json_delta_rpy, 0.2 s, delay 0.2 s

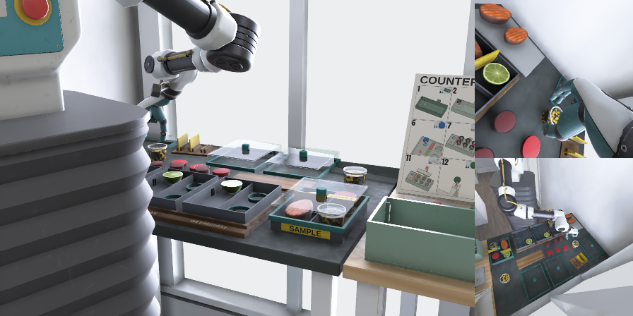R 419 -536 93, 11 -14 -98, 91 41 4, 49, tips 15 16 125, 24 79 126, 6 81 125, -10 40 66, -22 39 60. Base. Camera -776 232 439, 71 -64 -28, -67 -74 -2

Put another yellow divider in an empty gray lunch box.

{"arm": {"position": {"x": 2.1, "y": -31.1, "z": 2.6}, "rotation": {"roll": -2.2, "pitch": -1.9, "yaw": 2.2}, "grip": 0.18, "thumb": {"thumb_x": 0.0, "thumb_y": 6.1, "thumb_z": 0.1}, "index": {"index_x": 0.0, "index_y": -2.7, "index_z": 0.1}, "middle": {"middle_x": 0.0, "middle_y": -8.1, "middle_z": 0.0}}}
